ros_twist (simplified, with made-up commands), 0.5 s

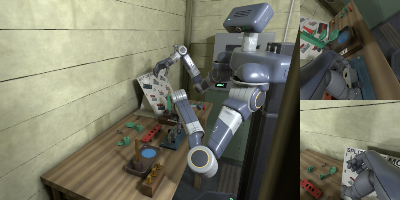R 456 -302 281, 6 70 -71, 100 -9 0, 44, tips 15 17 124, 21 76 126, 4 77 126, -12 77 122, -27 79 109. L 324 11 62, 7 0 -100, 10 99 0, 35, tips 14 -12 124, 14 -79 125, 6 -45 63, -10 -43 56, -22 -41 51. Base. Camera 341 925 547, 14 -93 -34, -99 -15 -1

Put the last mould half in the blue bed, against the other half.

right_twist: {linear: {x: 0.000, y: 0.000, z: 0.000}, angular: {x: 0.00, y: 0.00, z: 0.00}}
right_gripper: {position: 0.044}
right_thumb: {thumb_x: 0.000, thumb_y: 0.000, thumb_z: 0.000}
right_index: {index_x: 0.000, index_y: 0.000, index_z: 0.000}
right_middle: {middle_x: 0.000, middle_y: 0.000, middle_z: 0.000}
right_ring: {ring_x: 0.000, ring_y: 0.000, ring_z: 0.000}
right_little: {little_x: 0.000, little_y: 0.000, little_z: 0.000}
left_twist: {linear: {x: 0.003, y: -0.001, z: -0.025}, angular: {x: 0.00, y: 0.00, z: 0.00}}
left_gripper: {position: 0.020}
left_thumb: {thumb_x: 0.000, thumb_y: 0.000, thumb_z: 0.000}
left_index: {index_x: 0.000, index_y: 0.000, index_z: 0.000}
left_middle: {middle_x: 0.000, middle_y: 0.000, middle_z: 0.000}
left_ring: {ring_x: 0.000, ring_y: 0.000, ring_z: 0.000}
left_little: {little_x: 0.000, little_y: 0.000, little_z: 0.000}
cmd_vel: {linear: {x: 0.000, y: 0.000}, angular: {z: 0.000}}
